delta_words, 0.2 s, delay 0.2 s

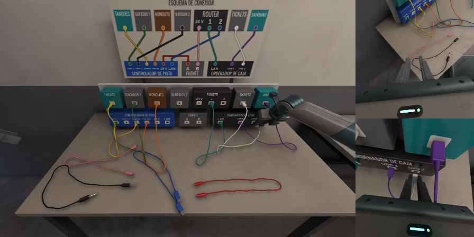R 449 520 658, -1 82 57, 100 1 0, 16. L -554 346 364, 33 82 47, 82 0 -57, 29. Base. Head 0 36. Camera 590, 0 59 81, 100 0 0

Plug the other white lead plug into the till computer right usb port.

R away 5 tipaway 0 close 16 L right 0 B500500500
